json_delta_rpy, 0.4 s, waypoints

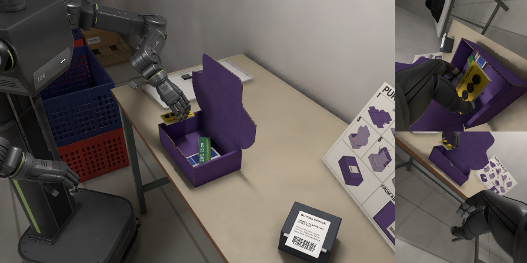R 359 -361 148, 7 5 -100, 76 64 9, 26, tips 13 20 104, 18 59 106, 4 58 105, -11 59 102, -23 61 92. L 516 54 127, 30 26 -92, -70 71 -3, 50, tips 12 -6 104, 18 -72 105, 3 -67 105, -11 -63 103, -23 -66 91. Base. Camera 882 -871 802, -25 76 -60, 96 29 -3

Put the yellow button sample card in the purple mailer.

{"right": {"position": {"x": 0.1, "y": -0.3, "z": -0.2}, "grip": 0.31, "thumb": {"thumb_x": 0.0, "thumb_y": 0.5, "thumb_z": 0.0}, "index": {"index_x": 0.0, "index_y": -0.5, "index_z": -0.5}, "middle": {"middle_x": 0.0, "middle_y": -0.5, "middle_z": -0.1}, "ring": {"ring_x": 0.0, "ring_y": 0.1, "ring_z": 0.0}, "little": {"little_x": -0.1, "little_y": -0.7, "little_z": -0.1}}, "left": {"position": {"x": 109.3, "y": -89.1, "z": -6.7}, "rotation": {"roll": -0.3, "pitch": -0.7, "yaw": 0.2}, "grip": 0.59, "thumb": {"thumb_x": 0.5, "thumb_y": -1.8, "thumb_z": 0.0}, "index": {"index_x": -0.6, "index_y": 1.6, "index_z": 0.0}, "middle": {"middle_x": 0.0, "middle_y": 0.2, "middle_z": 0.0}, "ring": {"ring_x": 0.0, "ring_y": 0.2, "ring_z": 0.0}, "little": {"little_x": 0.0, "little_y": -0.3, "little_z": 0.0}}, "base": {"forward": 0.0, "left": 0.1, "turn_left": 0.0}}
